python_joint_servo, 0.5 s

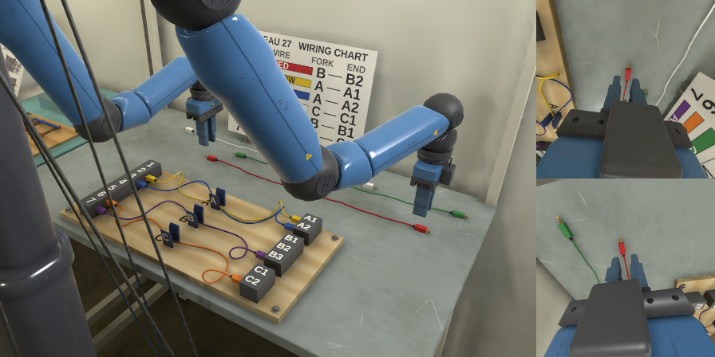R joints 24 24 78 0 -102 66, 533 -420 918, 0 1 -100, -100 0 0, 20. L joints -5 17 88 0 -105 95, 535 176 918, 0 0 -100, 100 0 0, 20. Torso joints 768. Base. Camera -378 -611 1534, 71 46 -53, 54 -84 0
right.servo_j([0.426, 0.410, 1.364, 0.009, -1.777, 1.145])
right.gripper.move(0.020)
left.servo_j([-0.085, 0.292, 1.543, 0.002, -1.834, 1.655])
left.gripper.move(0.020)
torso.move(0.768)
base.move(0.000, 0.000, 0.000)

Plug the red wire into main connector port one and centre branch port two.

right.servo_j([0.430, 0.430, 1.331, -0.001, -1.760, 1.140])
left.servo_j([-0.086, 0.304, 1.523, 0.001, -1.824, 1.656])
